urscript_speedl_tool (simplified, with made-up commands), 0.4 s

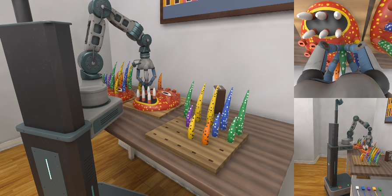R -11 267 1095, 3 100 4, -5 -4 100, 18, tips 0 -18 156, 18 0 157, 0 19 157, -19 0 157. Base. Camera 1203, -1 32 95, 100 3 0

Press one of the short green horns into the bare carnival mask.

speedl(in_tool([0.002, -0.001, 0.031, 0.00, 0.00, 0.00]), a=5)
rq_move(250)
set_thumb([0.000, 0.000, 0.000])
set_index([0.000, 0.000, -0.002])
set_middle([0.000, 0.000, 0.000])
set_ring([0.000, 0.000, 0.000])
set_base([0.000, 0.000, 0.000])
